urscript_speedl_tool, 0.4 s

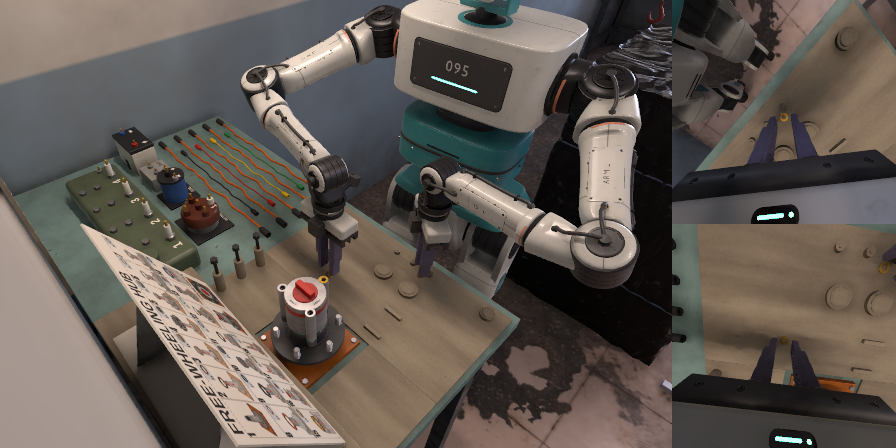R -11 762 680, 0 100 0, 69 0 -73, 26. L 204 762 679, 0 100 0, 7 0 -100, 26. Base. Camera 1602, 1 68 73, 100 -1 0

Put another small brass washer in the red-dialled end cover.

speedl(in_tool([0.000, 0.000, 0.001, 0.00, 0.00, 0.00]), a=5) # right
rq_move(203) # right
speedl(in_tool([-0.003, -0.001, 0.035, 0.00, 0.00, 0.00]), a=5) # left
rq_move(203) # left
set_base([0.000, 0.000, 0.000])
